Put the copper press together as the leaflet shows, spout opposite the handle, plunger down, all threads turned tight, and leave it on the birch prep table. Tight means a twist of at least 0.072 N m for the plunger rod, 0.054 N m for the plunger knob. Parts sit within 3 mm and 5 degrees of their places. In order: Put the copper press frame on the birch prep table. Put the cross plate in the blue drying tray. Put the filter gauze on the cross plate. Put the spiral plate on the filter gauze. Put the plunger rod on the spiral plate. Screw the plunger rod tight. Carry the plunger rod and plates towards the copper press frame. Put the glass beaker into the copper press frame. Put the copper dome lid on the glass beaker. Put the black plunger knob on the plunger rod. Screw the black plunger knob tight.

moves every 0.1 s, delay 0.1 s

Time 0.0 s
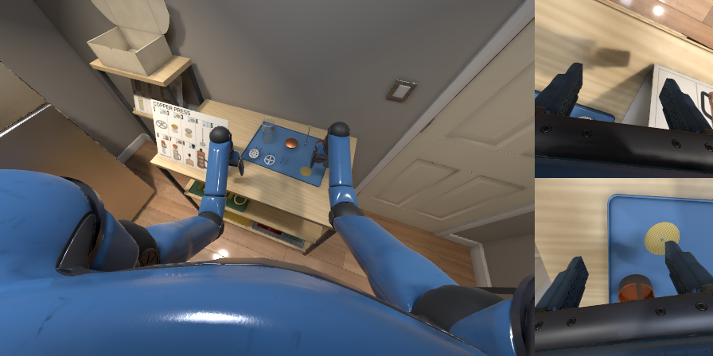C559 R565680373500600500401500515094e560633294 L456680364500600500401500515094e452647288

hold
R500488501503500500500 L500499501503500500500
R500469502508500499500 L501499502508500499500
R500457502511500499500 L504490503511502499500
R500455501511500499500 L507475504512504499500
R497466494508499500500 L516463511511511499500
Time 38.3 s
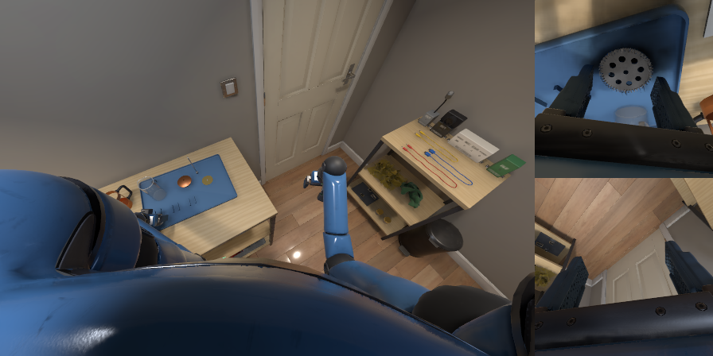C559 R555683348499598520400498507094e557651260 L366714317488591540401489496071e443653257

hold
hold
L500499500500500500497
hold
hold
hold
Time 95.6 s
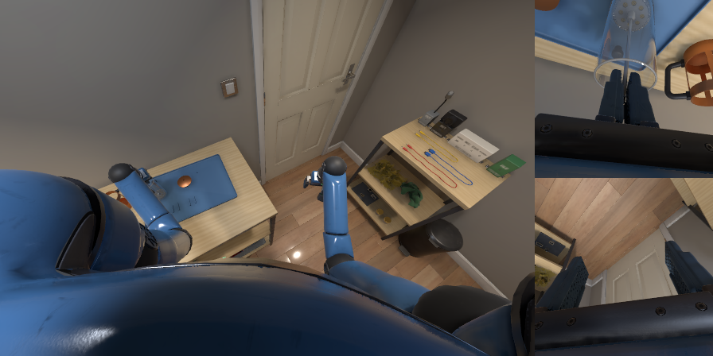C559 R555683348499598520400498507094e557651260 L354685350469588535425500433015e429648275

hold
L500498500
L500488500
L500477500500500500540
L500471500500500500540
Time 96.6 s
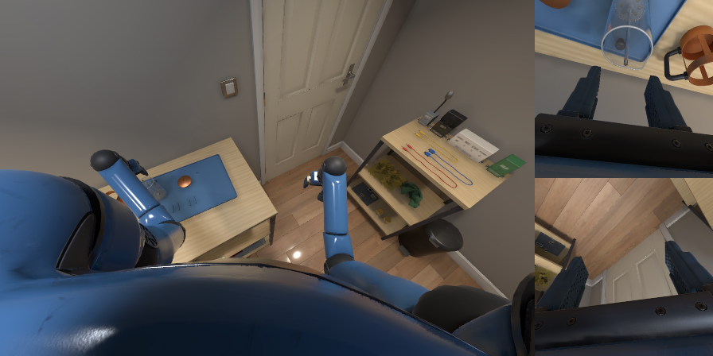C559 R555683348499598521400498507094e557651260 L355672349480595526418499443066e419643283

L502502496490510492500
L501500498
hold
hold
hold
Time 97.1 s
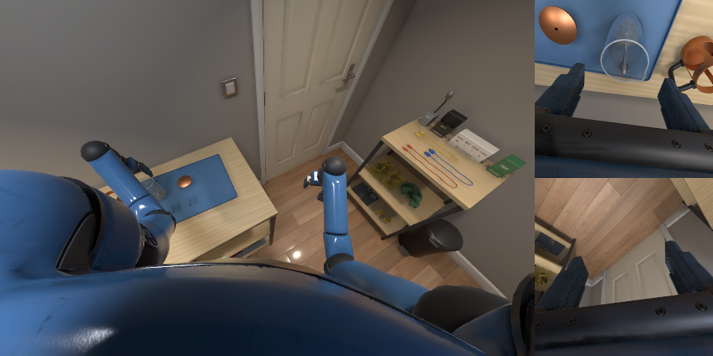C559 R555683348499598520400498507094e557651260 L356673348493599516412501453090e416640286

hold
hold
hold
hold
L499512501499500501500
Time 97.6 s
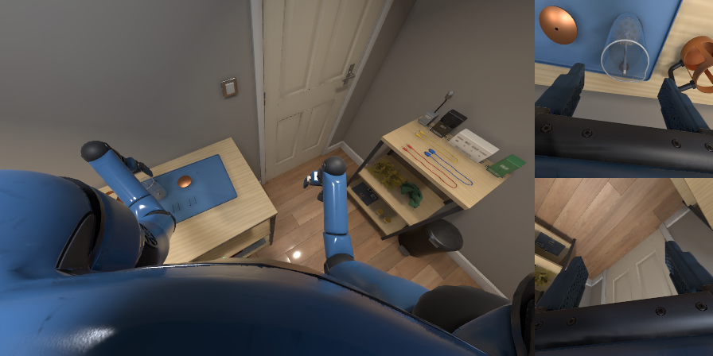C559 R555683348499598520400498507094e557651260 L356673348493598516412501453090e416640286

L498523502499499501500
L499526502
L499524501
L499523501
L499521501
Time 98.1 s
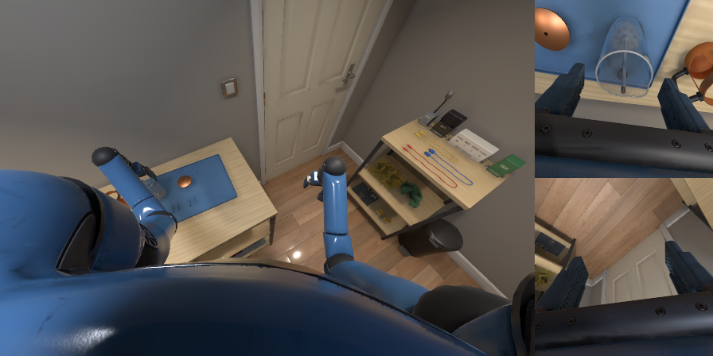C559 R555683348499598520400498507094e557651260 L355685349492599515412500452090e417641285

L500512501
L500503500
hold
L500499499500500500492
hold
L500500500
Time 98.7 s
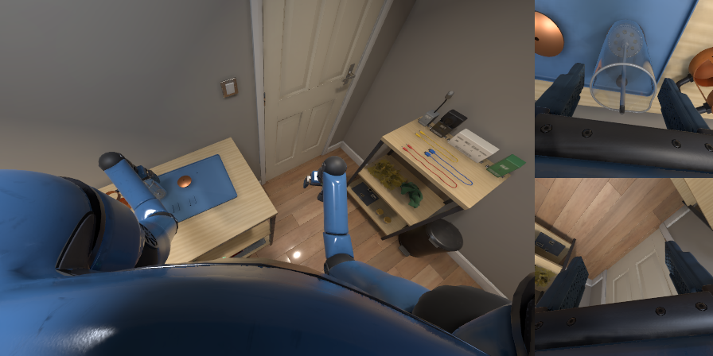C559 R555683348499598520400498507094e557651260 L355689349492599515412500452090e417641285

L500500500500500500492
L500500500500500500492
L500499500500500500492
L500499500500500500492
L500500500500500500492
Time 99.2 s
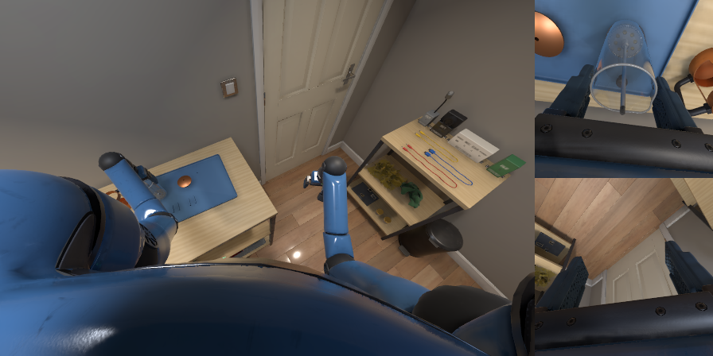C559 R555683348499598520400498507094e557651260 L355689349492599515412500452070e417641285

hold
L500500500500500500492
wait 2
L499484499
L498468498500497500500
L492457494500488500500
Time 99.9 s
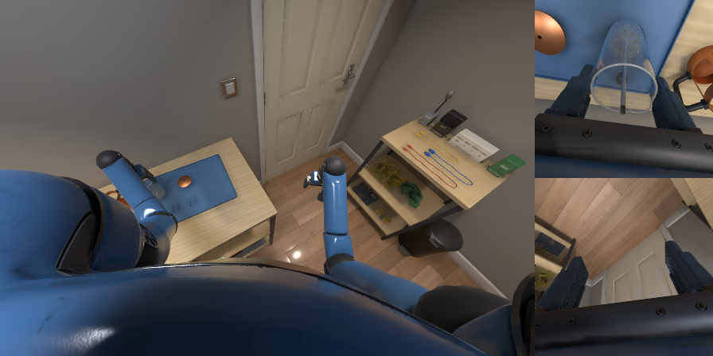C559 R555683348499598520400498507094e557651260 L355683348492599514413500451069e417640286

L485454487499478499500
L480460483499471498500
L478471482499467498500
L477479481498466499500
L477484481498467500500
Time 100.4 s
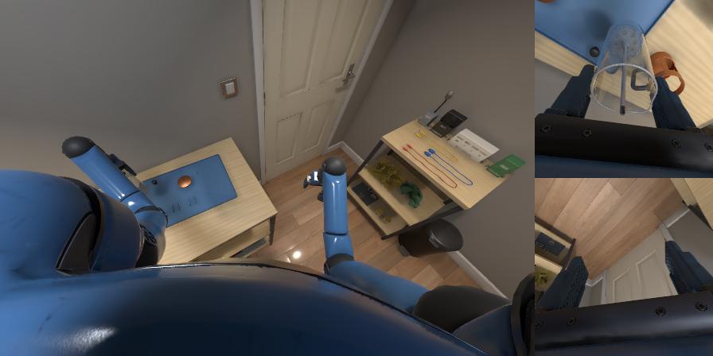C559 R555683348499598520400498507094e557651260 L345664340488599506451500413069e409635288

L477488481499467501500
L477490481500467501500
L477493480500466502500
L478494481500467503500
L480496482500470503500
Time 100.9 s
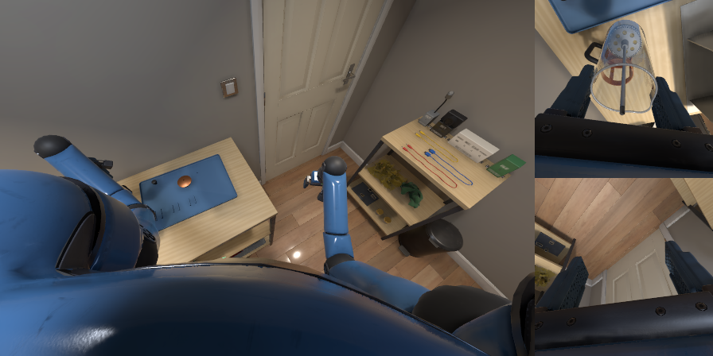C559 R555683348499598520400498507094e557651260 L332660329485599497513499401069e402631288

L483497485501474503500
L490498491500485502500
hold
L501499500500500500500
L501499500
